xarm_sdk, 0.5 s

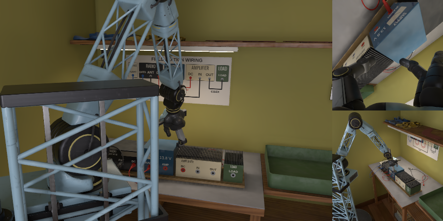R 452 -478 182, 39 -22 -89, 92 15 37, 63, tips 0 -44 169, 30 122 160, 0 42 171, -30 125 157. Base. Camera -719 98 636, 88 -40 -24, -41 -91 1
arm.set_servo_cartesian([451.8, -477.9, 182.1, 157.8, 14.9, 93.1])
arm.set_gripper_position(349)
arm.move_thumb(0.0, -43.7, 168.6)
arm.move_index(30.3, 121.6, 159.8)
arm.move_middle(0.0, 42.1, 170.7)
arm.move_ring(-30.3, 124.8, 156.7)
base.move(0.0, 0.0, 0.0)

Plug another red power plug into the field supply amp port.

arm.set_servo_cartesian([454.9, -505.6, 181.9, 160.3, 15.5, 80.6])
arm.move_thumb(0.0, -43.3, 168.5)
arm.move_index(30.3, 124.6, 156.8)
arm.move_middle(0.0, 42.0, 170.8)
arm.move_ring(-30.3, 125.3, 156.2)
base.move(-0.1, -0.1, 0.0)
